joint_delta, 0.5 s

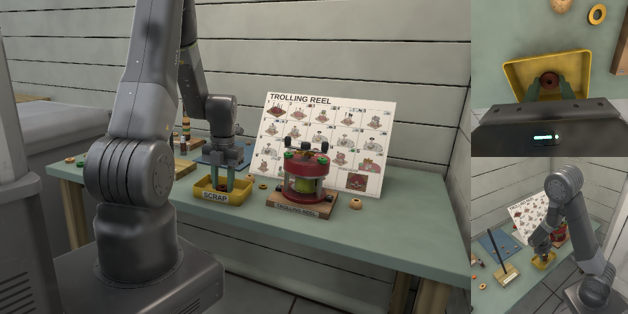R joints -29 35 113 0 32 13, 400 111 31, 0 -1 -100, 28 -96 1, 38. Torso joints 362. Base. Camera -208 -483 417, 70 63 -33, 67 -74 2

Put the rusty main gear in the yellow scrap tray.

R500523502500475501513 B500500500
